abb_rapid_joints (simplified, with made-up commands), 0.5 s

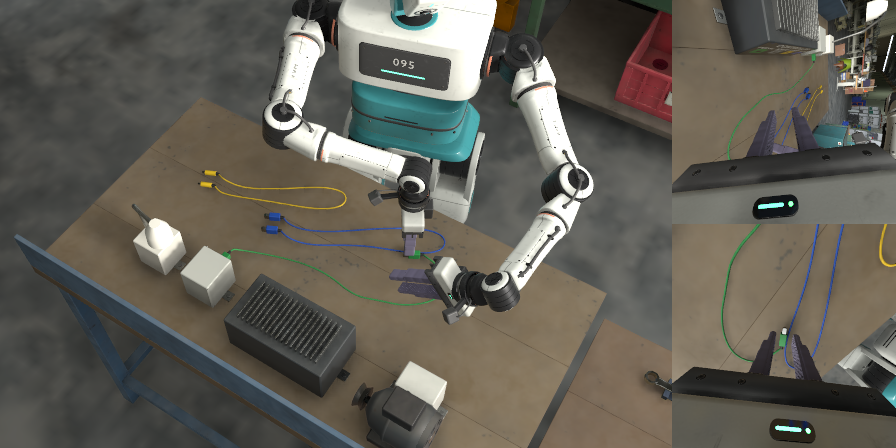R joints 86 -2 -98 87 -93 82 -16, 378 89 55, 0 0 -100, -96 -27 0, 30. L joints 69 33 -64 58 123 -87 4, 534 105 141, -22 -79 -57, -15 -55 82, 30. Torso joints 375. Base. Camera 1412 267 1607, -55 -19 -82, -30 95 -2
T_ROB_R: MoveAbsJ [86.2,-2.4,-97.7,87.0,-93.3,82.3,-15.6], v10, fine, tool0;
T_ROB_R: g_MoveTo 29.7;
T_ROB_L: MoveAbsJ [68.6,33.3,-64.3,58.1,122.7,-87.0,4.1], v10, fine, tool0;
T_ROB_L: g_MoveTo 29.7;
Set_torso [374.5];
Set_base [0.0,0.0,0.0];

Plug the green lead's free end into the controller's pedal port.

T_ROB_R: MoveAbsJ [83.1,-2.9,-100.6,85.7,-96.4,79.1,-16.3], v80, fine, tool0;
Set_base [0.1,0.0,0.0];
